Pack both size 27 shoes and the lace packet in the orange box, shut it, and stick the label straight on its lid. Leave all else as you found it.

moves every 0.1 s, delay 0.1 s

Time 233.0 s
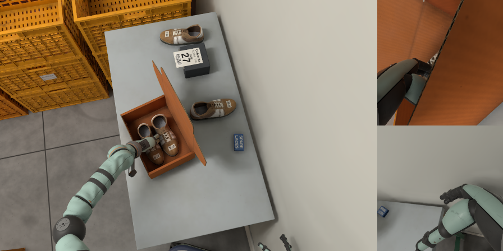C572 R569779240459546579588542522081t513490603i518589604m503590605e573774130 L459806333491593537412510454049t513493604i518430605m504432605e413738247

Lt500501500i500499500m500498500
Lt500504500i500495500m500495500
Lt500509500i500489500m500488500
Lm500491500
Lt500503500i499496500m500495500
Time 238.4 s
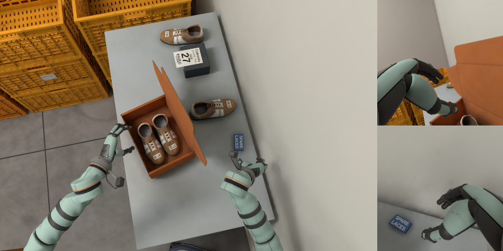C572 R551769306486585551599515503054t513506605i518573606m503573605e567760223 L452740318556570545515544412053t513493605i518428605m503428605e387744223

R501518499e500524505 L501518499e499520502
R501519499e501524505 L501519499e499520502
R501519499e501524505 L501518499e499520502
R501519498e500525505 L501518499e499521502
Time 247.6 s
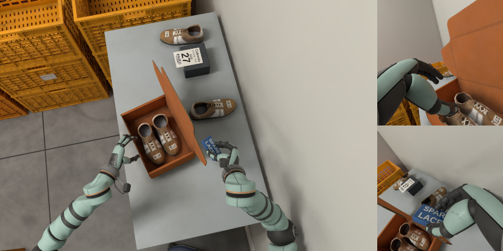C572 R518737309430554548571538560031t513517604i517558605m504562605e570760245 L452767317557570544512545412053t513493605i518428605m503428605e380773226

B470541470
B467546466
B464550463
B462553461
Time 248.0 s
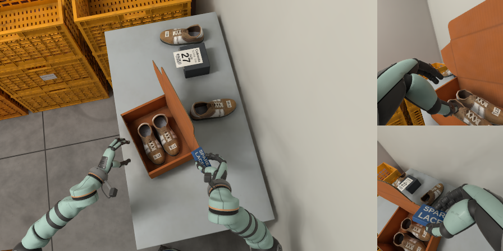C572 R510737299435554554576538553031t513517604i517558605m504562605e557760232 L444767314561570539505545411053t513493605i518428605m503428605e366773230

B461555460
B461555460
B462553461
B464550463
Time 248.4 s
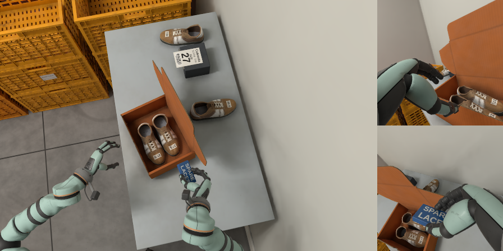C572 R498737288442554561582538544031t513517604i517558605m504562605e537760215 L435767310565570531494545411053t513493605i518428605m503428605e347773237

B467546466
B470541470
B474535474
B479528479
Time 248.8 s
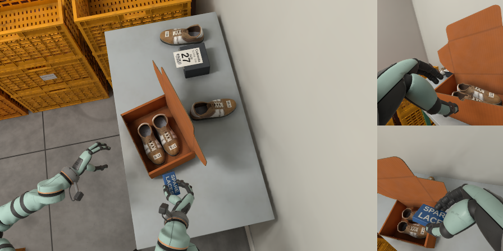C572 R487737280449554567586538535031t513517604i517558605m504562605e518761203 L426767309568570524484545412053t513493605i518428605m503428605e331773245

B485521485
B491513491
hold
B500504498
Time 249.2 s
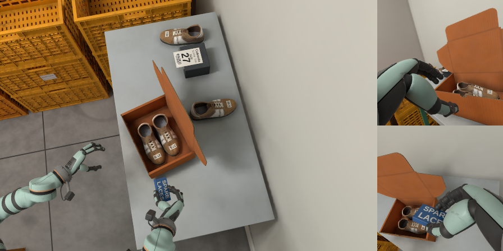C572 R481737277453554570587538530031t513517604i517558605m504562605e509761198 L422767308569569520480545413053t513493605i518428605m503428605e324773250

B501509496
B502516493
B503523491
B503530489
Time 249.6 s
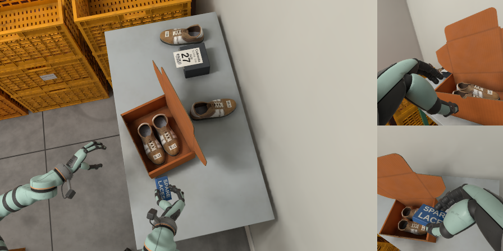C572 R481737278453553570588538529031t513517604i517558605m504562605e506761200 L422767310569570520479545413053t513493605i518428605m503428605e322773253

B503536486
B504542484
B505547482
B506551480
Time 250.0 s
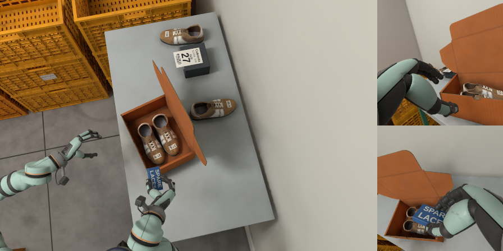C572 R474737286456554572589538526031t513517604i517558605m504562605e497760207 L417767321570570517475545414053t513493605i518428605m503428605e316773267

B507556478
B507560477
B507563475
B508566474
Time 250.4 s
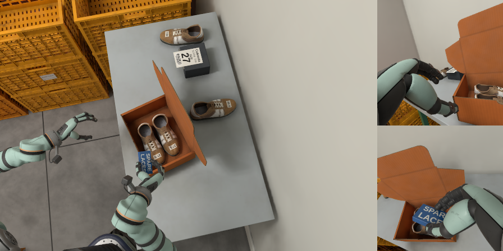C572 R466737299461554575590538520031t513517604i517558605m504562605e483760219 L411767338571570512470545416053t513493605i518428605m503428605e306773291

R500498498 B508569474
B508570473
B509571472
B509571472
